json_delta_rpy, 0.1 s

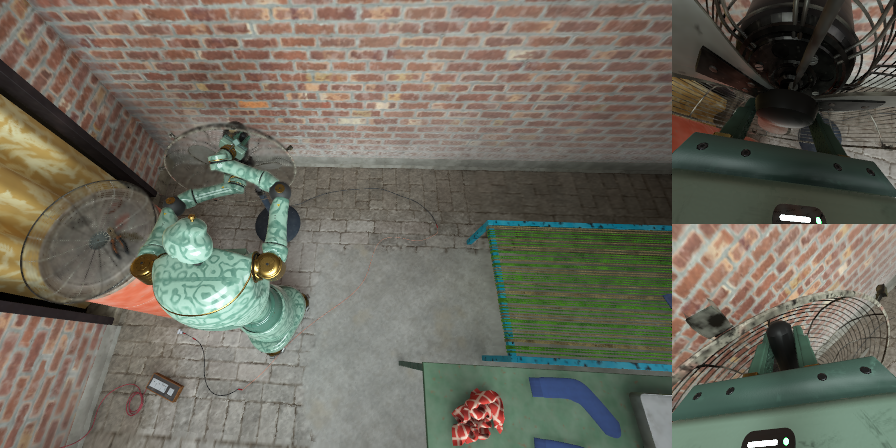R 673 -75 1287, 90 -31 -30, -42 -81 -41, 26. L 642 64 1023, 72 37 -58, 9 -89 -45, 72. Base. Camera -260 -539 2359, 40 3 -91, -1 -100 -4

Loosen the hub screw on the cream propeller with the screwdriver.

{"right": {"grip": 0.15}, "left": {"grip": 0.59}}
